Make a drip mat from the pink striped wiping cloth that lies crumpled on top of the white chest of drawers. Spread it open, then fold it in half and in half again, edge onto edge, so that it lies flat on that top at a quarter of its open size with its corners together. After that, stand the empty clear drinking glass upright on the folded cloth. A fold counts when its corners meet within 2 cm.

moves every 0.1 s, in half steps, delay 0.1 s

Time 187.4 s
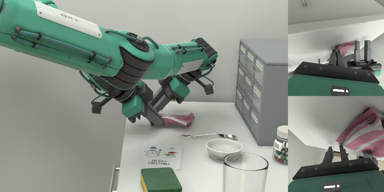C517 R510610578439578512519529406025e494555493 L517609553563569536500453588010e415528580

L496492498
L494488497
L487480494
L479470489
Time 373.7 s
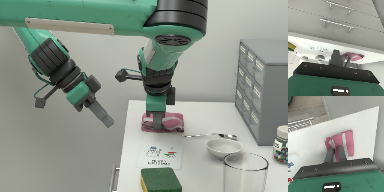C517 R514610550505589546510454588018e515523439 L487602525566575503495500600000e402533598

R499494496
R497490496496500500500
R497484496490500501500
R497478494486500500500
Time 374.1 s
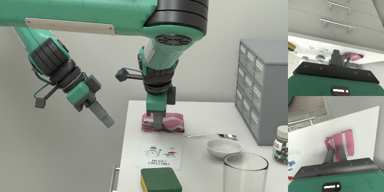C517 R514609549505589545510455589018e515522439 L487602525566575503495500600000e402533598

R499474496482500502500
R500472500477500503500
R501474506473500503500
R503474510469502502500e496472568 Le500500500
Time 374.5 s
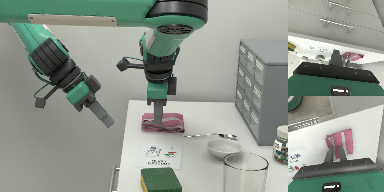C517 R514604548503594533510467594018e516518443 L487602525566575503495500600000e402533598

R500478512473502503500
R501482508482500502500
R500490502490500501500
hold
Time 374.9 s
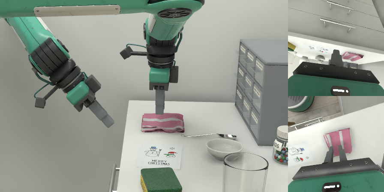C517 R515600550501599515511485598018e515513454 L487602526566575503495500600000e402533598

hold
hold
R505500511498500500491
R515502522494500501500
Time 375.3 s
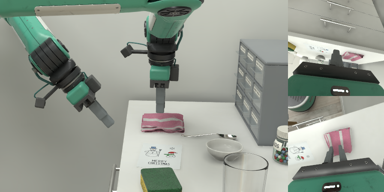C517 R515600551501599513511487598018e515513455 L487602525566575503495500600000e402533598

R526502535490500501500
R533502544488500500500
R534502549488500500500
R532506546488500500500
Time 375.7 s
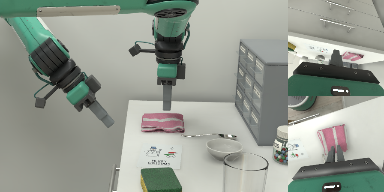C517 R521601558500600507511493599009e513515466 L487602526566575503495500600000e402533598

R524516535492500499500e480518566
R514526520496500500500
R507526509
R501524506
